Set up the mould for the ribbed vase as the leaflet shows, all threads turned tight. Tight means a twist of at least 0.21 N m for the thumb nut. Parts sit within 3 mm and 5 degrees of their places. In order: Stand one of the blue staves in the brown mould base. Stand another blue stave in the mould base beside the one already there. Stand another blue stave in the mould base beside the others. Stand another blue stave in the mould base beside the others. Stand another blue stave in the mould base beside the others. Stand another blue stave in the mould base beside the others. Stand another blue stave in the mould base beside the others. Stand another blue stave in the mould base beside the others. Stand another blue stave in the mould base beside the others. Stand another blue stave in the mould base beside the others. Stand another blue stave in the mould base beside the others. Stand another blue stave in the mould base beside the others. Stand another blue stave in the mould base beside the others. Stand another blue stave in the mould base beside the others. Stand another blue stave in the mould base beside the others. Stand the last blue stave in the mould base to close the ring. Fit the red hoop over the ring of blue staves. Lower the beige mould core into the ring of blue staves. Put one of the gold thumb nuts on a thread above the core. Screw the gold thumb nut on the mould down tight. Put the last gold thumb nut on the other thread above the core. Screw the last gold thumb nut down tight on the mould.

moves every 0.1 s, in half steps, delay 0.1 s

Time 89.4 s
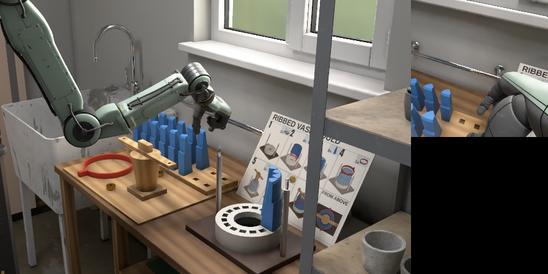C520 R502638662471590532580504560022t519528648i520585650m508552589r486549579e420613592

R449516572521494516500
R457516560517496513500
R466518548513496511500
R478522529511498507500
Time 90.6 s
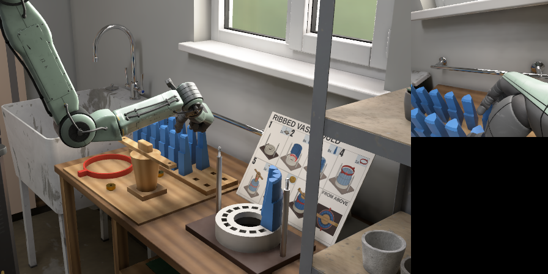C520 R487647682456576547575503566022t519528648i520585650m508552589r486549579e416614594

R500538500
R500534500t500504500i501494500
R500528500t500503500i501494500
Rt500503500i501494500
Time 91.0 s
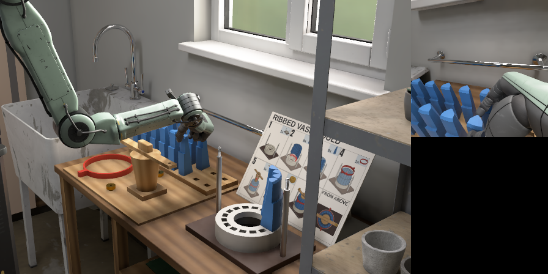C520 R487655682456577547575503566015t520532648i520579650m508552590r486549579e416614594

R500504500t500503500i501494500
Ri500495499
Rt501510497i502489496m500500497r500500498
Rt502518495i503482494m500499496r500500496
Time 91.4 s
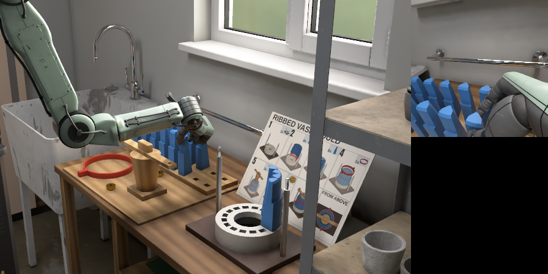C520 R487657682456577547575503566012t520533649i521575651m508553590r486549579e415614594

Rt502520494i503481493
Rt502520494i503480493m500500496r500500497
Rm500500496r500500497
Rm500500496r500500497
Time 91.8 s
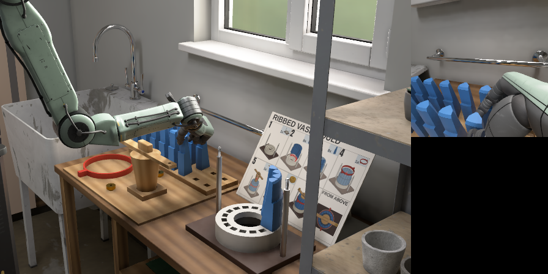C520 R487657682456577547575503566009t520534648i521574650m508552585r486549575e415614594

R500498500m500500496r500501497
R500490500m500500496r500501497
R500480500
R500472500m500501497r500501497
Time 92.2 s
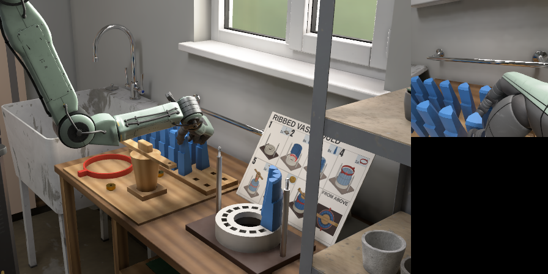C520 R487656682456577547575503566009t519535648i522574650m508552580r486550571e415614594

R500470500
R502470496500502500500
R507472491500508500500m500501499r500501498
R514478480500520500500
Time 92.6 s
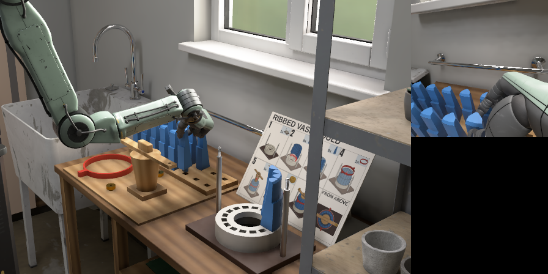C520 R488650682457577547576503565010t519535648i522574650m508553577r486551568e415614594

R520482467500532500500
R528484453500544500500
R534486447500552500500
R538488443500556500500
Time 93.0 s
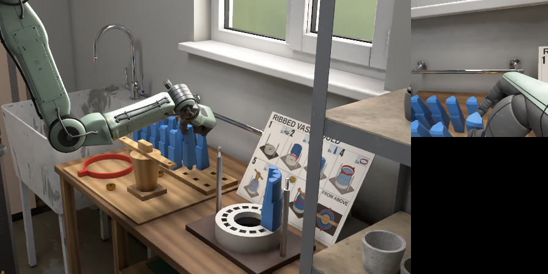C520 R493646676469577556589503546010t519535648i522574650m508554576r486551567e408616590

R539488444500558500500
R539490444499560498500
R539490444499560498500
R539490444499560498500
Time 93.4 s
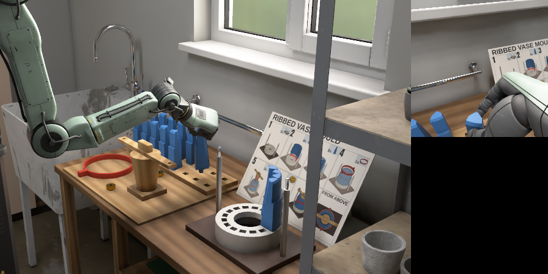C520 R502643663495577564600503503010t519535648i522574650m508554576r486551567e399618585

R539490447499560498500
R539490447498560501500t504520494
R540490446498560501500
R541488448497560499500
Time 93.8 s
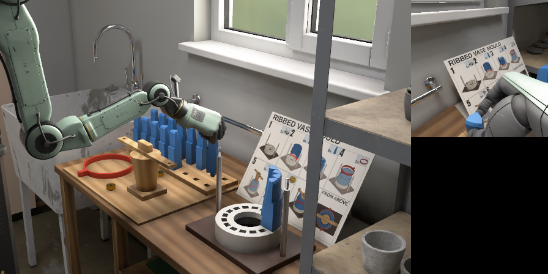C520 R512641651523577559591504459010t520535648i522574650m508554576r486551567e396618584

R541490451497560499500
R542490450497560499500
R542492450498560501500
R542492450498560501500
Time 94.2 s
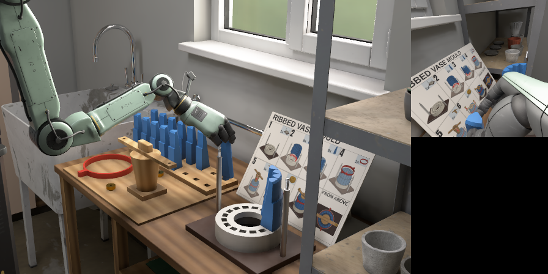C520 R522639638547577543564503423010t520535648i522574650m508554576r486551567e402617589

R542492450498560501500
R540494449498560501500
R539496447498560501500
R537498445498560501500
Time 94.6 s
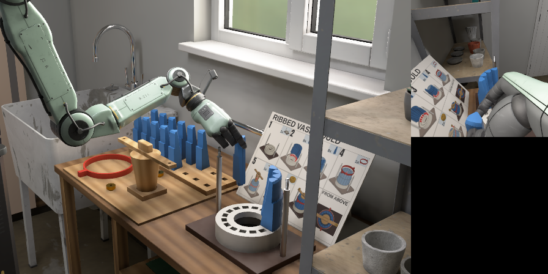C520 R531637626561577518524504403010t520535648i522574650m508554576r486551567e415613598

R538502443498560501500
R536504444500558500500
R531506447500554500500
R525506453500546500500
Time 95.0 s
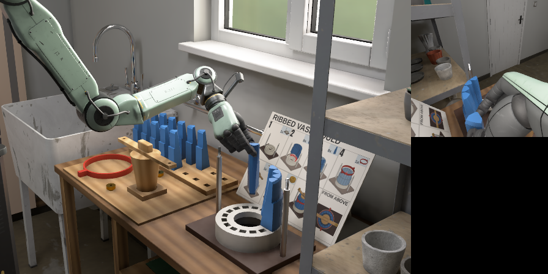C520 R539638612563577490480504402010t520535648i522574650m508554576r486551567e432605606

R519504461500538500500
R514504473500528500500
R509502481500518500500
R506500487500512500500
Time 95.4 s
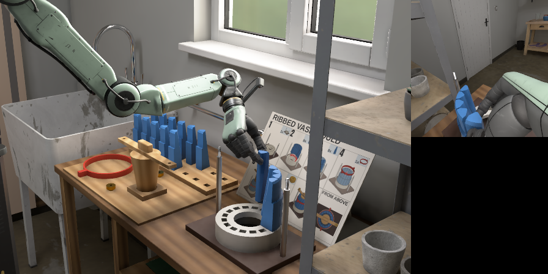C520 R544639602558576472452504412010t520535648i522574650m508554576r486551567e446596609

R504500491500508500500
hold
R499500498501502502500
hold
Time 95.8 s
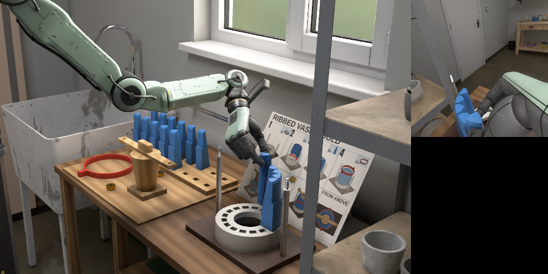C520 R545639600556576468446504416010t520535648i522574650m508554576r486551567e449593609

R500500500500500500500
hold
R500500500498504501500
R502500499498510501500
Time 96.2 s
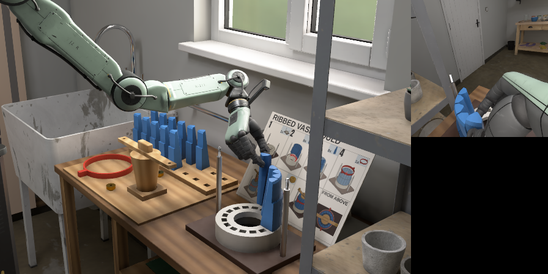C520 R545640600556577468446504416010t520535648i522574650m508554576r486551567e449593609

R506500499497512499500
R505502497497512499500
R503502498498512501500
R502502499498512501500
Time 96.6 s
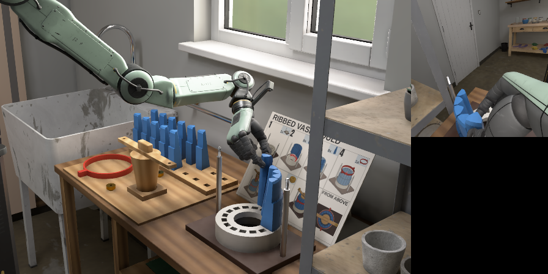C520 R546640599553576462439502421010t520535648i522574650m508554576r486551567e454588611

R502502499
R500504500
R500506500
R500506500
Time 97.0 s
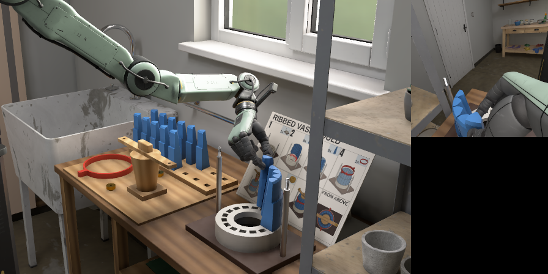C520 R546641599550576458435501424010t520535648i522574650m508554576r486551567e458583613

R500506500
R498508501
R498508501
R500508500
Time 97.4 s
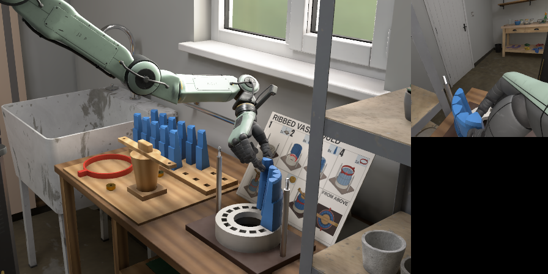C520 R546643598550576458435501424010t520535648i522574650m508554576r486551567e459583613

R500504500
hold
hold
R500506500500502500500
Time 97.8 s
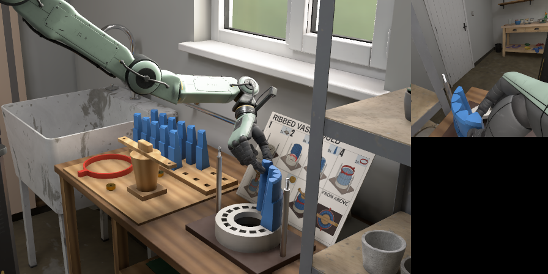C520 R546644599550576458435501424010t520535648i522574650m508554576r486551567e459582613

R499514498t502515496i501485495
R500510500t501505499i501495499
R501504502t500499500i501500500
R498500501503500501500i501500500
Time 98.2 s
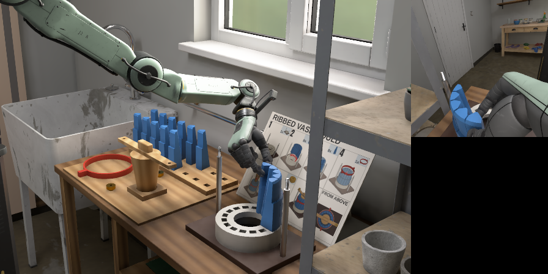C520 R546646598550576458434501425011t520534648i521575650m508554576r486551567e460580614

R498498501t500499500i500501500
R500486500500500500500
R500474500t500498500i499503500
R500470500t500493500i499508500m500499504r500499504
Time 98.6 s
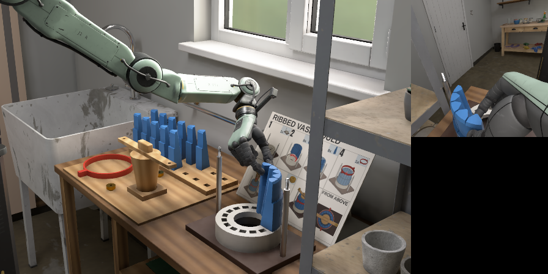C520 R546644599550576458434502425014t520532648i522576651m508554576r486551567e460581613

R499474498t500494500i499508499m500500507r500498506
R499484498t500497500i499505499m500500507r500499506
Rm500500507r500499507
Rt499501500i499501500m499499506r500499506
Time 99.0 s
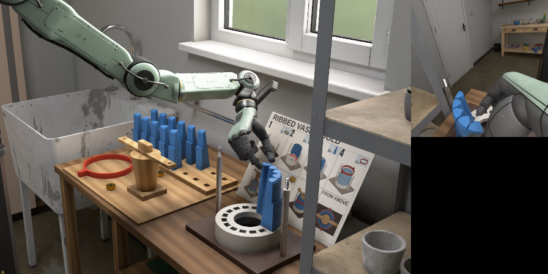C520 R546640598550576459434502425023t520527648i520584650m508554583r486550573e458583612

Rm499500503r500499505
R500498500m500500502
R500488500m500500502e500490500
R498474501r500500501e500472500
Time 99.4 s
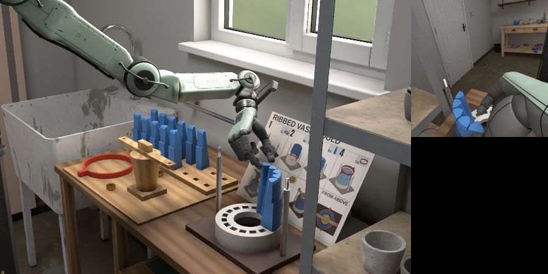C520 R546639598550576458434502425022t519527648i520585650m508553588r486549579e458583612

R498460501e500460500
R500452500e500458500
R500450500e499460498
R500456500e500460500
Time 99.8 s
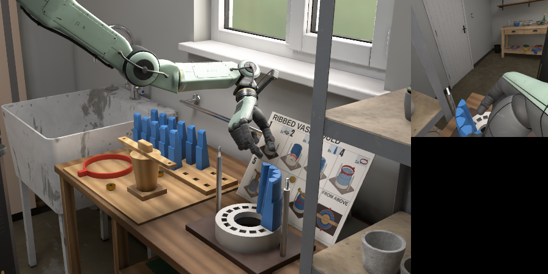C520 R546630598550576458434502425022t519527648i520585650m508552589r486549580e458576612

R500470500e503458501
Re503472501
hold
hold
